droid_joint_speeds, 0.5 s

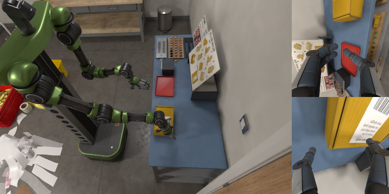R joints -5 38 48 -19 -62 -91, 764 -137 889, 25 41 -88, -38 88 30, 126, tips 0 -73 145, 12 71 147, -12 72 146. L joints -8 -6 119 0 -97 0, 552 158 974, 81 -11 -57, -57 7 -82, 13, tips 0 15 145, 12 -14 147, -12 -14 147. Torso joints 698. Base. Camera 760 -684 2155, -14 53 -83, 99 13 -9

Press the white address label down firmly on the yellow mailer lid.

[0.00, 0.00, 0.00, 0.00, 0.00, 0.00, 0.00, 0.000, 0.000, 0.000, 0.000, 0.000, 0.000, 0.000, 0.000, 0.000, 0.00, 0.00, 0.00, 0.00, -0.01, 0.01, 0.89, 0.000, 0.000, 0.000, 0.000, 0.000, 0.000, 0.000, 0.000, 0.000, 0.000, 0.000, 0.000, 0.000]
